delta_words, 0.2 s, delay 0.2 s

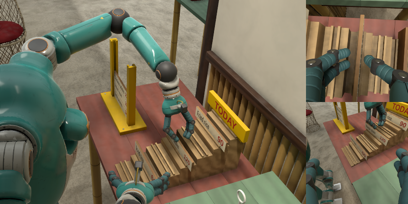R -3 744 678, 7 46 88, 100 0 -8, 126, tips 0 -75 146, 12 74 147, -12 74 147. L 139 856 979, 27 89 -36, -90 11 -42, 23, tips 0 21 145, 12 -19 146, -12 -19 146. Base. Camera 1022, 3 59 81, 100 -5 0

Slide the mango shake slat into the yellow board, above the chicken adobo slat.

R right 0 L left 1 down 32 away 1 tipaway 0 close 2t500498500i500502500m500502500
